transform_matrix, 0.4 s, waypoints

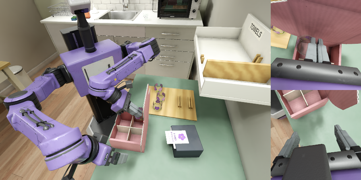R 615 -178 949, -9 42 -90, 87 47 14, 94. L 527 -1 932, 50 49 -71, 70 -71 0, 6. Base. Camera 838 -204 1418, -62 39 -68, 58 82 -6
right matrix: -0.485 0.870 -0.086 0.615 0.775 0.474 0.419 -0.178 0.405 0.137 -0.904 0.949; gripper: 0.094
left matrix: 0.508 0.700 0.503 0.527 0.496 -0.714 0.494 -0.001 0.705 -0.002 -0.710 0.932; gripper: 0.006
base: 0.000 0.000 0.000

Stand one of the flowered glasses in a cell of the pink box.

right matrix: -0.486 0.870 -0.086 0.615 0.775 0.474 0.419 -0.178 0.405 0.137 -0.904 0.949
left matrix: 0.508 0.699 0.502 0.527 0.495 -0.715 0.494 -0.002 0.705 -0.003 -0.709 0.887; gripper: 0.000
